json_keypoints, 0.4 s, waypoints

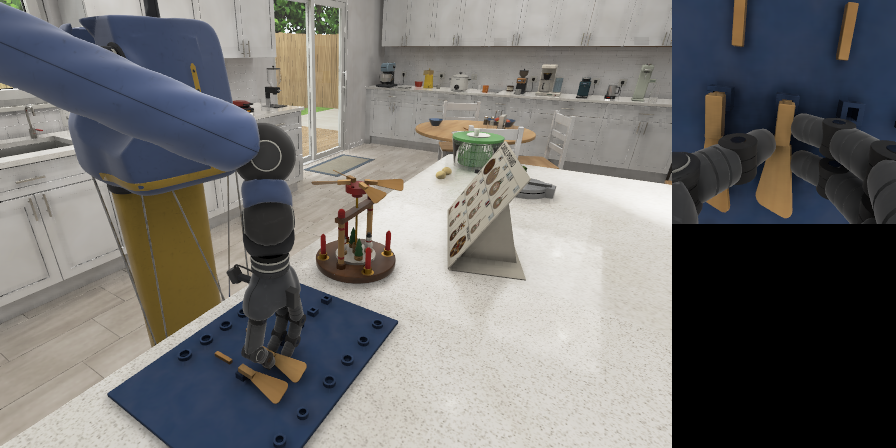R 837 -243 38, -5 1 -100, -23 97 2, 10, tips 0 -18 177, 15 14 178, -15 16 178. Base. Camera 1274 -556 530, -62 67 -42, 73 68 0
{"arm": {"points": [843.4, -243.5, 157.9, 840.6, -257.4, 37.8, 833.5, -227.9, 38.4], "thumb": [0.0, -17.9, 176.7], "index": [15.2, 14.2, 177.8], "middle": [-15.2, 15.7, 178.3]}, "base": [0.0, 0.0, 0.000]}

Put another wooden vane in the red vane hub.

{"arm": {"points": [838.2, -243.7, 177.2, 838.1, -252.2, 57.1, 833.5, -232.8, 57.4], "thumb": [0.0, -13.1, 175.1], "index": [15.2, 11.0, 176.5], "middle": [-15.2, 11.5, 176.7]}}
